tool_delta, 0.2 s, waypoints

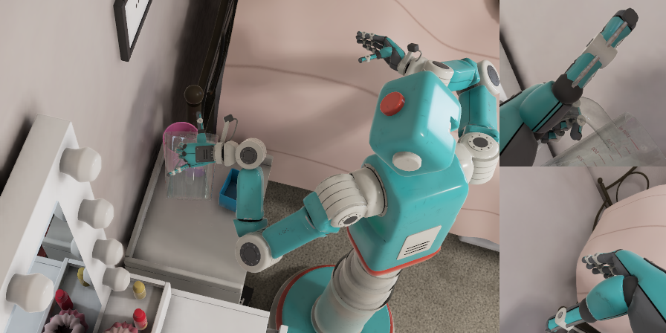R 317 1085 862, -99 12 5, 7 18 98, 63, tips 10 -8 81, 14 69 82, 3 70 83, -8 70 80, -19 69 68. L -56 1244 700, -64 62 45, 76 47 45, 0, tips 81 -13 27, 5 -16 57, 0 -27 44, -10 -24 39, -37 -88 38. Camera 1609, 7 88 47, 100 -8 0

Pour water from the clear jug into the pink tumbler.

R500500500500500500500 L495498495500505496500t500500500i500500500m500498499r500499499l500500499
